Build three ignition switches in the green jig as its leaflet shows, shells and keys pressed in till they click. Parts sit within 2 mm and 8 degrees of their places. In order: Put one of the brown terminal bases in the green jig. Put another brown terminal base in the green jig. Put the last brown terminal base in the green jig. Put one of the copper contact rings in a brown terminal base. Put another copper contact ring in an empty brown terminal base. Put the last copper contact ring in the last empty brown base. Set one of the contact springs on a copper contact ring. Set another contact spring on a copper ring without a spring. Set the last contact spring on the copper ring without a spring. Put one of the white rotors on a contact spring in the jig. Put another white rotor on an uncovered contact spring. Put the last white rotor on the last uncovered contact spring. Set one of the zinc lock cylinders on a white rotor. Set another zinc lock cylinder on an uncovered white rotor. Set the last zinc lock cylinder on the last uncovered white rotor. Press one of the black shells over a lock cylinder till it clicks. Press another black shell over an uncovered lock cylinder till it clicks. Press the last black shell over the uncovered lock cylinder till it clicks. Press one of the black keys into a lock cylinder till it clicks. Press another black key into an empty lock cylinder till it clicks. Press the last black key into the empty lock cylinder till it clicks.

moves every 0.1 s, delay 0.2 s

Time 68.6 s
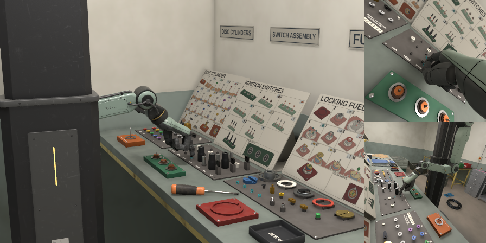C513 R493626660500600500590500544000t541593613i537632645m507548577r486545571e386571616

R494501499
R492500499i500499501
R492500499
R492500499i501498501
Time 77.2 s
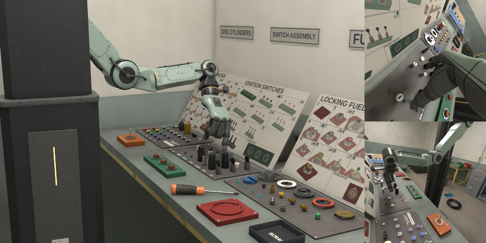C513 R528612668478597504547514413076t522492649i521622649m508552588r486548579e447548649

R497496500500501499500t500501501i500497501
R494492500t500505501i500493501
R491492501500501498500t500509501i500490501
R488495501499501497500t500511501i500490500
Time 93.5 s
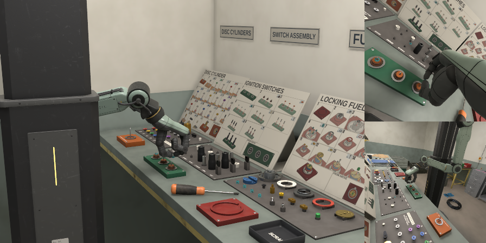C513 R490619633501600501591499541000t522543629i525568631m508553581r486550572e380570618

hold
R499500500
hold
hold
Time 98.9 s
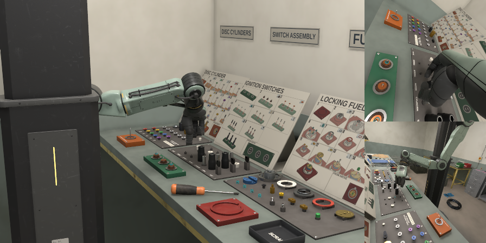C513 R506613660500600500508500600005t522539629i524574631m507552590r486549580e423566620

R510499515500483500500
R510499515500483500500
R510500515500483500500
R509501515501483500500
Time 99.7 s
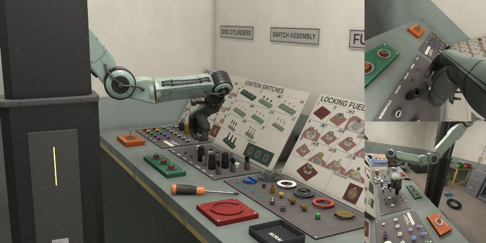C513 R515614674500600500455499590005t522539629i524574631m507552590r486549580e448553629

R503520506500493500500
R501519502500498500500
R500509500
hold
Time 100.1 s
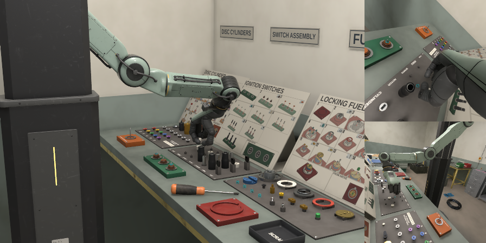C513 R517620678499600500441500581005t522539629i524574631m507552590r486549580e458544635

hold
hold
R500510500
R500519501
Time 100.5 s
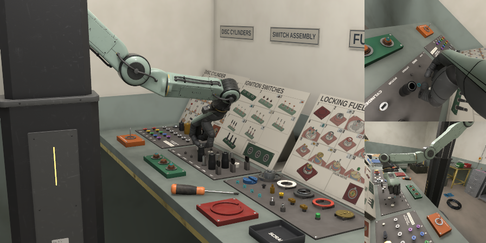C513 R517622678500600500441500581005t522539629i524574631m507552590r486549580e459543635

R500519501
R500513500
R500508500
R500505500
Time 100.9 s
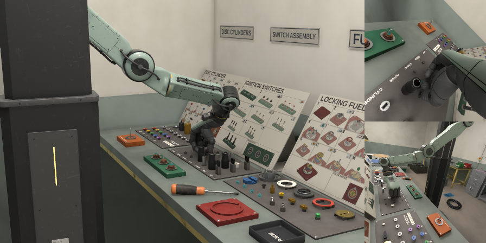C513 R517628678500600500441500581005t522539629i524574631m507552590r486549580e462540636

hold
hold
hold
hold
Rt500503500i500496500
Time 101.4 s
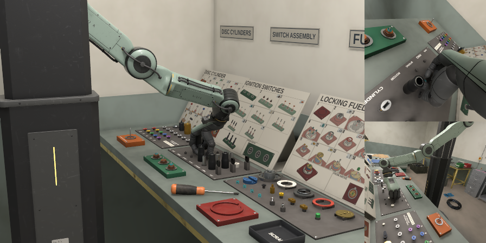C513 R517631678500600500441500581005t522539629i524574631m507552590r486549580e464538636

Rt500505500i500495500
Ri500494500
Rt500503500i501494500
Rt500503500i501494500
Rt500503500i501494499
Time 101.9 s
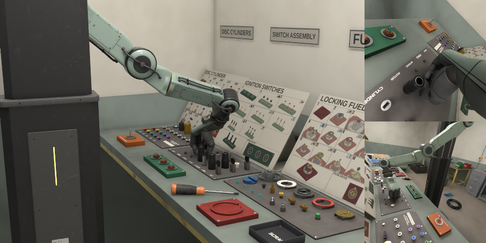C513 R517631678500600500441500581000t522543629i524570631m507552590r486549580e464538636

Rt500500499i500498498m500500499
Rt500502498i500497497m501500497r500500497
Rm501500496r500500496
Rt501504498i501496498m500500496
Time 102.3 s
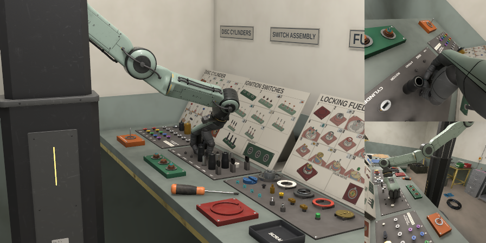C513 R517631678500600500441500581000t522543630i525567632m507552589r486549580e464538636

R500498500m500500496r500500497
R500494499m500500496r500500497
R500488500t500503499r500501497
R499481500i500496499m500501498
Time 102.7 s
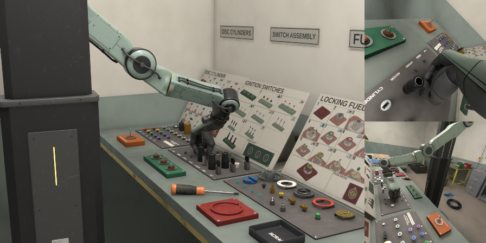C513 R517630678500600500441500581000t523543629i525567631m508552584r486549575e464538636

R499475500500501500500
R498470498500502500500t500504498r500500499
R497467497500504501500i501496498m500500499
R494472495500508501500
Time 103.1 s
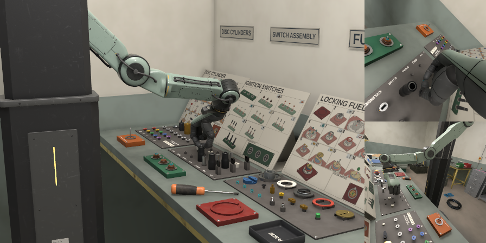C513 R517621678500600500442500581000t522543629i525566632m508553581r486550573e459543635

R491481492500513501500r500501499
R488489490500517501500
R487494489500519500500
R487497489500519500500
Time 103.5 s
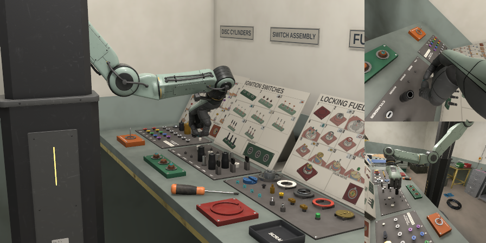C513 R514610675500600500455500589000t522543629i525566632m508553580r486550571e450551631

R487499490500518501500
R488500490500518501500
R488501490500518500500
R487501489500518500500
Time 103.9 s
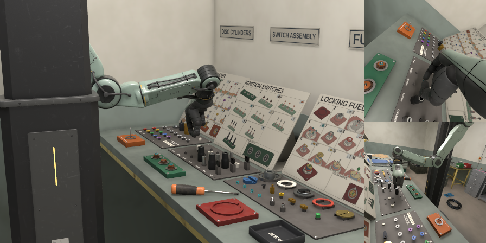C513 R508608671500600500482500598000t522543629i525566632m508553580r486551571e437560626

R487500489500518500500
R488500490500518500500
R488501490500518500500
R488501490500518500500
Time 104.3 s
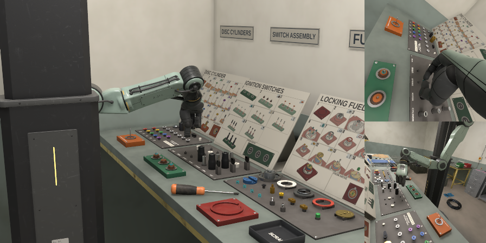C513 R503608666500600500510500599000t522543629i525566632m508553580r486551571e423566622

R487501490499518500500
R487500490499518500500
R487501490500518500500
R488502490500518500500
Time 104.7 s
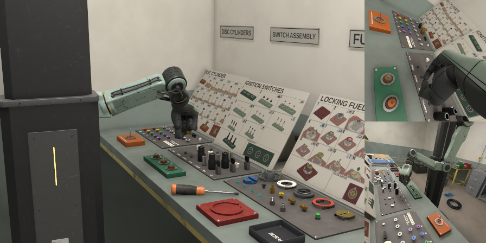C513 R498609661500600500538500593000t522543629i525566632m508553580r486551571e409569620

R488502490500518500500
R487502490499518500500
R487503490499518500500
R487505490500517499500
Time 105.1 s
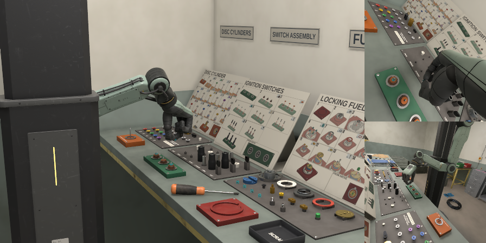C513 R492609657499600501562500578000t522543629i525566632m508553580r486551571e396571618

R488506489500517499500
R488508489499518500500
R488511490499518500500
R489517492500515500500
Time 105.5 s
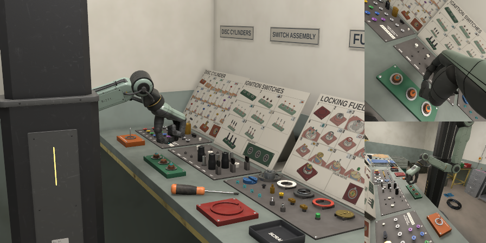C513 R487611652500600501581500558000t522543629i525566632m508553580r486551571e383571616

R493522495500510500500
R496518498
hold
R500501500
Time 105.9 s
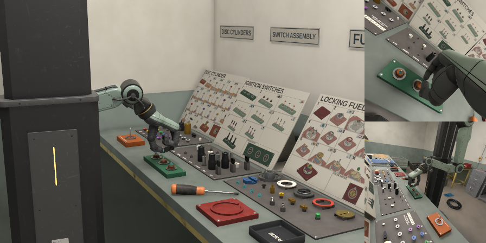C513 R483619649500600500591500541000t522543629i525566632m508553580r486551571e374569614

R500500500500501500500
hold
hold
hold
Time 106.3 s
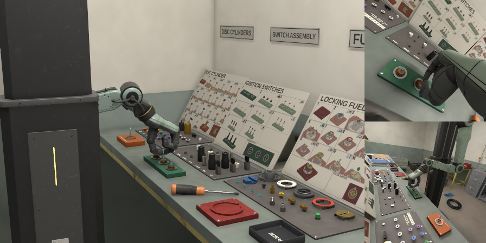C513 R483620649500600500591500541000t522543629i525566632m508553580r486551571e373569614

R501502500
R501504500
R500504500
R500504500
R500505500
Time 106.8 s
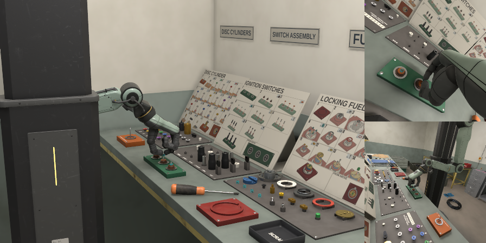C513 R483621649500600500591500541000t522543629i525566632m508553580r486551571e373569614

R500505500
R500505500
R500505500
hold
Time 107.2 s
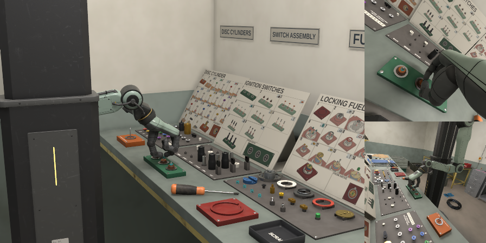C513 R483623649500600500591500541000t522543629i525566632m508553580r486551571e373569614

hold
hold
Rt500502499i500498499
Rt500499500i500499500
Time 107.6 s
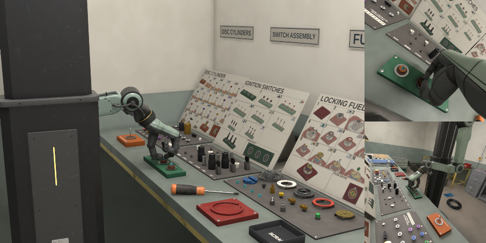C513 R483624649500600500591500541000t522543629i525566632m508553580r486551571e373569614

Ri500501500
Rt500499500
Rt500499500i500502500
Rt500496500i499506500m500500504r500499504
